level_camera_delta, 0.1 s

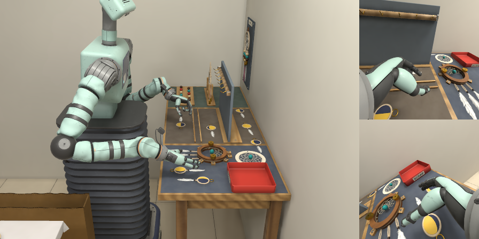R 40 729 1194, 57 41 71, 69 22 -69, 81, tips 13 -10 103, 20 89 104, 6 90 105. L 30 683 1524, 18 67 -72, -97 0 -24, 19, tips 13 -17 105, 13 -62 105, 6 -36 62. Base. Camera 798, 0 42 91, 100 0 0

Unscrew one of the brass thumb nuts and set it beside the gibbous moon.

R520479510485506503500t500500500i500500500 L500501500500500500499t500500500i500500500m500500500 B500500500
